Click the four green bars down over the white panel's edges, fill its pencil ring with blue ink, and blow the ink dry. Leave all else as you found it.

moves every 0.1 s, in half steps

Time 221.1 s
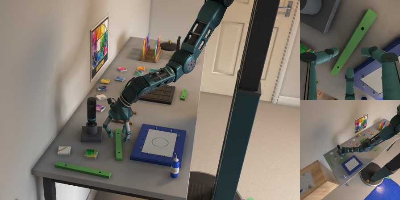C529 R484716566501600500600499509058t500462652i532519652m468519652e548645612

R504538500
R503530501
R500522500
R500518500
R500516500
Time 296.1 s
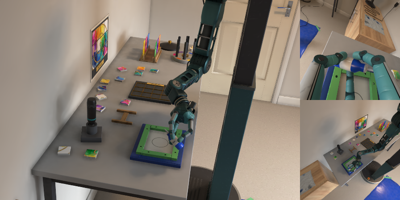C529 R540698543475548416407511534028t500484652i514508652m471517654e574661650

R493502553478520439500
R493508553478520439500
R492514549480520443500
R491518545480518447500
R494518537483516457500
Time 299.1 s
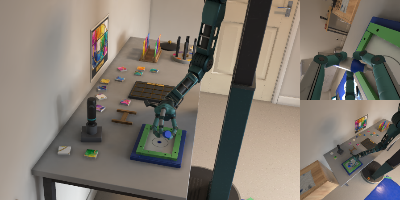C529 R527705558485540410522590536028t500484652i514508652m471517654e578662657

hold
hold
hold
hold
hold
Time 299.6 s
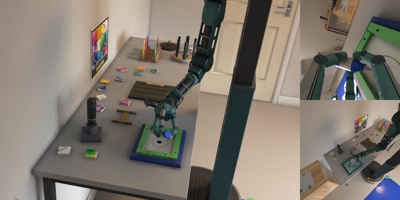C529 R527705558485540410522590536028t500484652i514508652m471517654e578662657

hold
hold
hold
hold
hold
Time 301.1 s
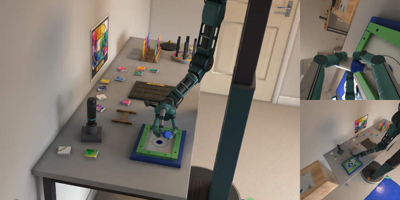C529 R527705558485541410522590537028t500484652i514508652m471517654e578662657

hold
hold
hold
hold
hold
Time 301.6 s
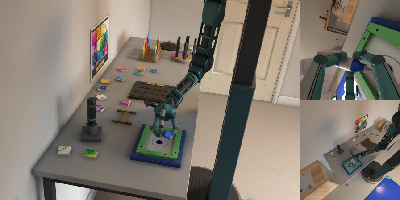C529 R527705558485541410522590537028t500484652i514508652m471517654e578662657

hold
hold
hold
R502500499
R502500499499500498500
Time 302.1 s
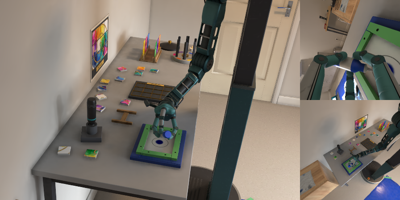C529 R527705558485541410523590537028t500484652i514508652m471517654e578662657

hold
hold
hold
hold
hold
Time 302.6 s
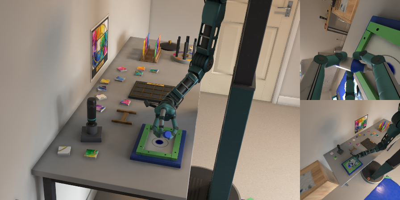C529 R527705558486541410523590537028t500484652i514508652m471517654e578662657

hold
hold
hold
hold
hold
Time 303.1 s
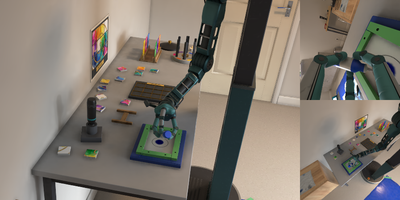C529 R527705558486541410523590537028t500484652i514508652m471517654e578662657

hold
hold
R503500501
R503500501501498502500
R504498500501496511500
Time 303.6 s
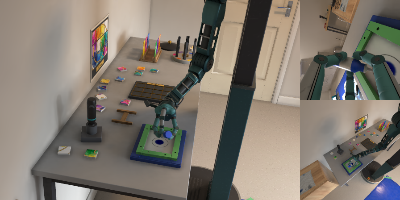C529 R528705558486541410521590537028t500484652i514508652m471517654e578662657

R509496500504492521500
R518496500506486533500
R522496500507480544500
R523498502508476550500
R523496502509474556500
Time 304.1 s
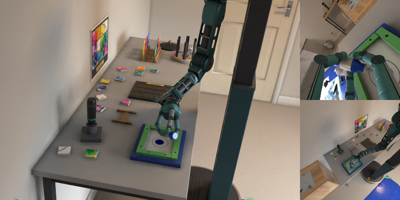C529 R533704558485540410480588543028t500484652i514508652m471517654e578662657

R523494497509474558500
R520492494511474557500
R516488483516474557500
R512482471517476559500
R510480459519478560500
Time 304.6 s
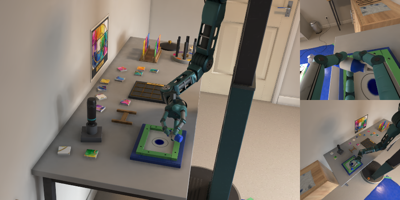C529 R538701553483544412427555541028t500484652i514508652m471517654e578662657

R510482450519480560500
R508488446522480561500
R508494446522478561500
R508500446522478561500
R509506448520480562500
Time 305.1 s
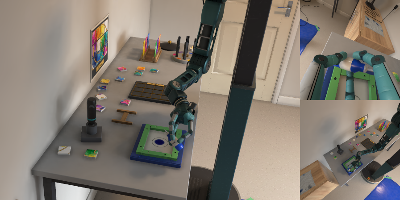C529 R540699538472548417405497530028t500484652i514508652m471517654e574661648

R509510448520480562500
R509514448522480561500
R509520448522480561500
R508528449522480561500
R508536453521482554500
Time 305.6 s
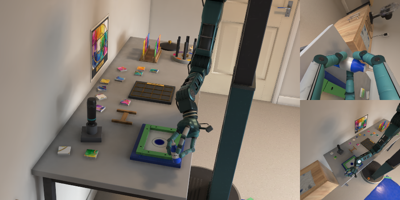C529 R542704524461544419420440506028t500484652i514508652m471517654e572657634

R506542459517484547500
R505542470514488536500
R504540482509492522500
R503534492504498512500
R502526499
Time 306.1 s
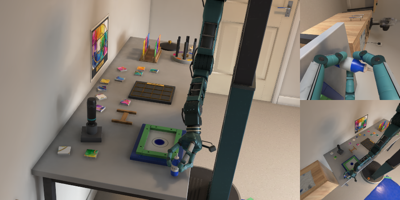C529 R543715518456541420437422495028t500484652i514508652m471517654e572652622

R499516503
R498510501
hold
R500500500
hold
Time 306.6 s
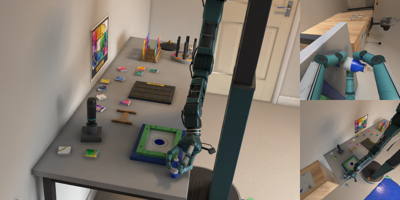C529 R543717518456541420437422495028t500484652i514508652m471517654e572651621

hold
Rt500501501i500500501m491505501
Rm490506502
Rm489506502
Rm492505500
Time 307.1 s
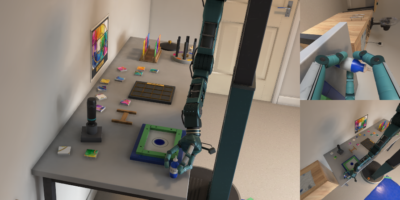C529 R543717518456541420437422495035t500485653i514508653m461523656e572651621

Ri500500499m496503498
Rt500500499m496502498
Rm496502497
hold
Rt500499500
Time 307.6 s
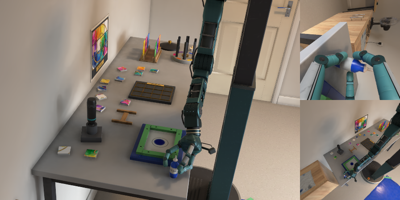C529 R543717518456541420437422495039t500485652i514508652m455526653e572651621

hold
hold
R503500501t500485500i513507500m519489500
R505500502500498500500t500480500i518510500m514492500
R508498507t500477500i521512500m506496500
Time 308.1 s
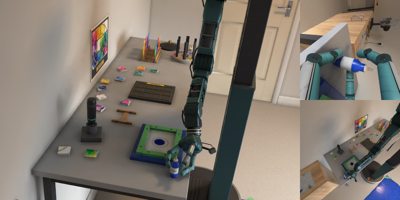C529 R543717518457541420437422494049t500469653i526515652m467519653e572651621

R512496514t500480500i519511500m493504499
R517490525t500483500i516509500m488507500
R520482535
R520472544501502497500
R515464546504504494500
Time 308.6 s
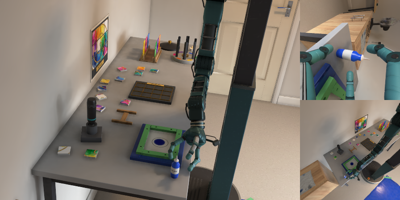C529 R548712527457542420436424494085t500449653i544525652m456525653e576657633

R500458543507508483500
R482454539509514473500
R461454533511522461500
R445454528516528452500
R434452525516532447500
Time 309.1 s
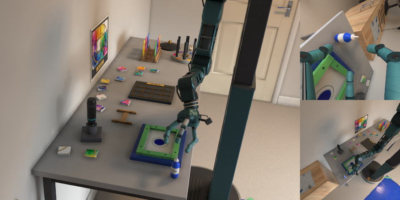C529 R541701537461562432416446499086t500449653i544526652m456526653e573658637

R430454527514536448500
R427456528508542449500
R425458529505544453500
R424460532499548458500
R425464534495552464500
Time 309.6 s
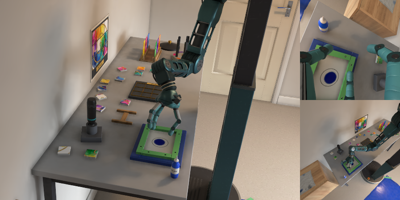C529 R520689546472582451408491538086t500449653i544526652m456526653e561654632

R423466535491556469500
R423468535486558473500
R422470536485560479500
R420470537483560480500
R421468538483560480500
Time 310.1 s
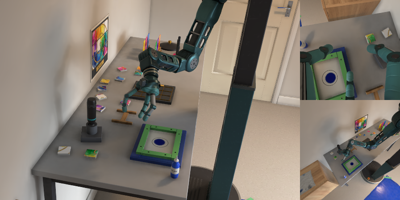C529 R500681555467583456438516577086t500449653i544526652m456526653e555654637

R419470539483560480500
R416470538482560482500
R416472538481560485500
R418476537484562486500
R418478537486562485500
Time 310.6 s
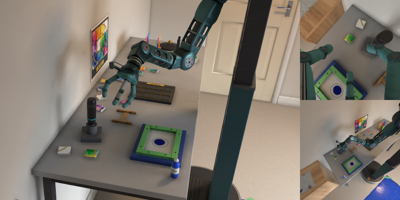C529 R475673567458583465500539592086t500449653i544526652m456526653e551653640

R417482536486562482500
R417486536489560479500
R421488534492556475500
R429492532493548472500
R443494525495538473500
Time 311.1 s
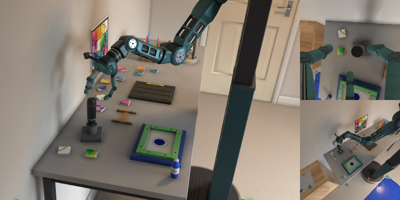C529 R454670577463590478553540575086t500449653i544526652m456526653e540646636

R458496519495528478500
R479498511498514487500
hold
R502498499
hold
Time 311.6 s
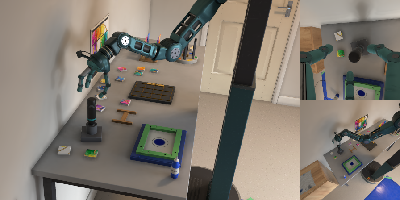C529 R450670579469593480563536569086t500449653i544526652m456526653e534641634

hold
hold
R501508497508502489500t500505500i496497500m505497500
R504518495518502477500m509495500
R506526495524502472500t500505500m504498500
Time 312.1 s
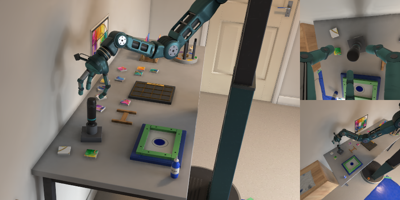C529 R451672578476596486566526571079t500452653i542524652m459524653e531638631

R504534495524504472500t500505500i496498500m505497500
R504540495517502480500t500505500i496498500
R504546498509500491500i496498500
R501548502t500505499i494497499m506496498
R501544502500500500500t500501500i498499500m501500500
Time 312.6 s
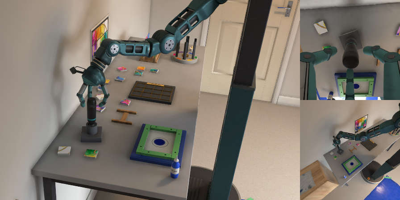C529 R452684578491600500569506572064t500459652i535520652m466520652e525629626

R501538502
R500530500
R500516500
R500504500
hold
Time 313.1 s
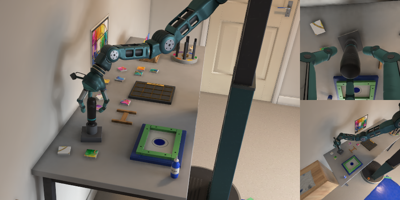C529 R452690578491600500569506572066t500459653i536521652m465520653e525629626

hold
Rt500506500i495497500m505497500
Rt500511500i490494500m510494500
Rt500512500i490494500m511494500
Rt500512500i490494500m511494500
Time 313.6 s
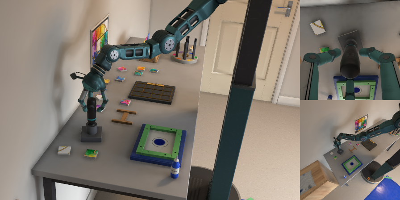C529 R452690578491600500569506572045t500470653i527516652m474515653e525629626

Rt500512500i490494500m511493500
Rt500513500i490494500m511493500
Rt500503499i498499499m503498498
Rt500509495i487493493m513492492
Rt500518490i476486486m524486485
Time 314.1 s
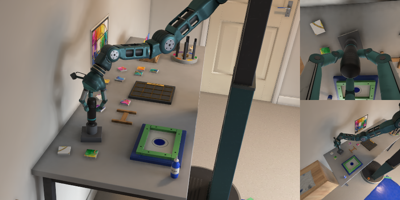C529 R452690578491600500569506572034t500476653i523513653m478513653e525629626

Rt500524487i470483481m530483480
R500494500
R500482500m529483482
R500470500
R500460500
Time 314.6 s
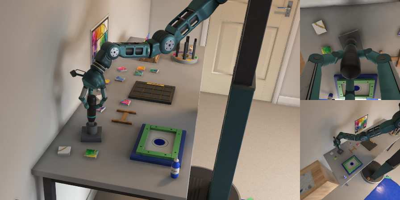C529 R452686578491600500569506572033t500477652i523513652m479512652e526629626

R500450500
R503442501
R515440499500496500500
R534444496500492500500
R554450492500486500500
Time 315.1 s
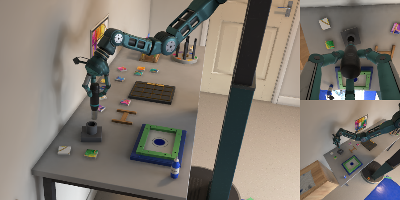C529 R457671577491600499566507574033t500477652i523513652m479512652e527631626

R575458489502480499500
R590468488502476499500
R599474487499474498500
R603476486499474498500
R603476486502472499500
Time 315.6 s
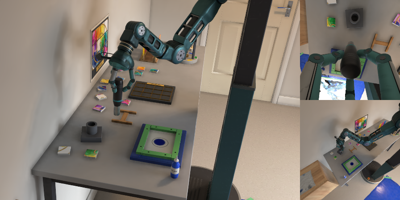C529 R482662574491600497548507588033t500477652i523513652m479512652e538641627

R603476486502472499500
R603478486501472497500
R605478485501472497500
R605476485501472497500
R601476487499474498500
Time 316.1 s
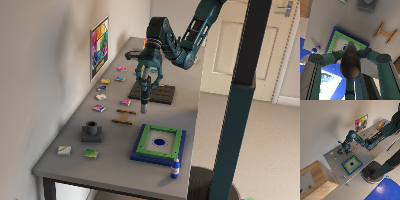C529 R510656570492600495523507597033t500477652i523513652m479512652e549646625

R595480487499476498500
R582482489502478499500t500522489m529485482
R564486490502482499500m529485482
R541490492501488497500m529485482
R519494497m529485483
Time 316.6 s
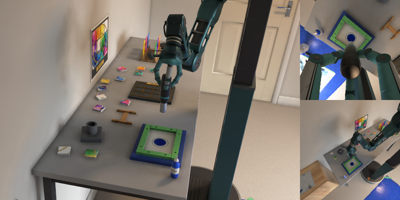C529 R528652568493600494507506600033t500477652i523513652m479512652e556648623

Rm529485483
Rm529485483
Rm529485483
R499500503m529485483
R498500505m529485483
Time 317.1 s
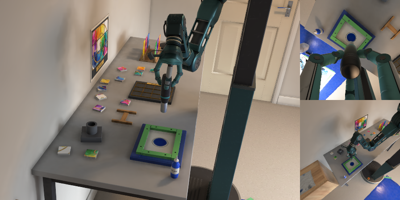C529 R528652568494600494508506600033t500477652i523513652m479512652e556648622

R496500506m529485483
R496500506m529485483
R498500505m529485483
Rm529485483
Rm529485483
